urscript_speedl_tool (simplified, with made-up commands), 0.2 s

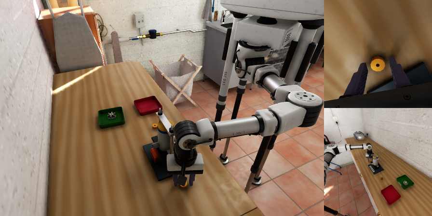R 60 613 397, 0 100 0, -100 0 -3, 42. Base. Camera 1561, -1 60 80, 100 2 0

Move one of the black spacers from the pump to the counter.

speedl(in_tool([0.001, 0.000, -0.111, 0.00, 0.00, 0.49]), a=5)
rq_move(158)
set_base([0.000, 0.000, 0.00])
